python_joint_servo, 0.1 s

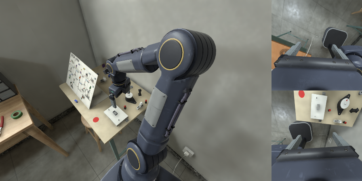R joints 21 0 -3 116 -22 58 -13, 315 -378 295, 0 0 -100, 0 -100 0, 110. L joints -28 -35 -50 112 -45 85 -7, 189 470 347, 0 0 -100, 17 -99 0, 110. Torso joints 534. Base. Camera 12 -66 827, 38 -56 -74, -83 -56 0
right.servo_j([0.366, -0.006, -0.051, 2.019, -0.377, 1.015, -0.235])
right.gripper.move(0.110)
left.servo_j([-0.496, -0.603, -0.881, 1.962, -0.785, 1.488, -0.120])
left.gripper.move(0.110)
torso.move(0.534)
base.move(0.000, 0.000, 0.000)

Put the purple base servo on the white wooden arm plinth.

right.servo_j([0.364, -0.006, -0.050, 2.020, -0.378, 1.017, -0.231])
left.servo_j([-0.499, -0.600, -0.885, 1.960, -0.784, 1.488, -0.121])
base.move(0.039, 0.015, -0.014)
